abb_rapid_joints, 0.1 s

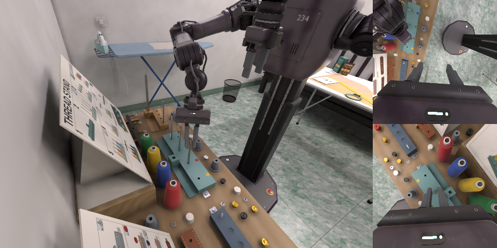R joints 70 29 -79 89 -64 -21 92, 558 -17 125, 29 31 -90, 74 -68 0, 15. L joints 138 20 -107 115 -71 41 95, 373 33 358, 0 0 -100, -100 1 0, 60. Torso joints 773. Base. Camera 882 292 539, -56 -58 -60, -75 66 7
T_ROB_R: MoveAbsJ [69.8,29.0,-79.0,89.0,-63.8,-20.7,91.8], vmax, fine, tool0;
T_ROB_R: g_MoveTo 15.2;
T_ROB_L: MoveAbsJ [138.0,20.4,-107.2,115.3,-70.6,40.6,94.7], vmax, fine, tool0;
T_ROB_L: g_MoveTo 59.7;
Set_torso [773.4];
Set_base [0.0,0.0,0.0];

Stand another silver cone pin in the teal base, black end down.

T_ROB_R: MoveAbsJ [69.8,28.8,-79.0,88.7,-63.9,-20.8,91.8], vmax, fine, tool0;
T_ROB_R: g_MoveTo 21.8;
